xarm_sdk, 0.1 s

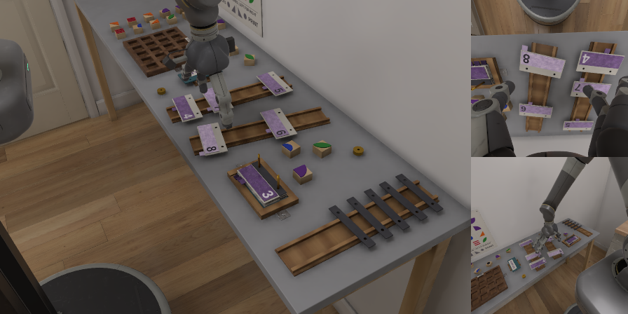R 540 45 105, 2 2 -100, -4 100 1, 135, tips 0 -80 176, 30 124 157, 0 78 178, -30 125 157. Camera 297 -844 723, 23 72 -66, 93 -36 -7
arm.set_servo_cartesian([540.2, 45.0, 104.8, 179.2, 1.3, -177.9])
arm.set_gripper_position(752)
arm.move_thumb(0.0, -80.3, 176.0)
arm.move_index(30.3, 124.4, 157.2)
arm.move_middle(0.0, 77.7, 177.9)
arm.move_ring(-30.3, 124.7, 156.7)

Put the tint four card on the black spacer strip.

arm.set_servo_cartesian([529.7, 98.2, 103.7, 179.2, 1.3, -178.9])
arm.set_gripper_position(754)
arm.move_thumb(0.0, -80.5, 175.9)
arm.move_index(30.3, 124.8, 157.4)
arm.move_middle(0.0, 77.8, 177.8)
arm.move_ring(-30.3, 124.4, 156.6)
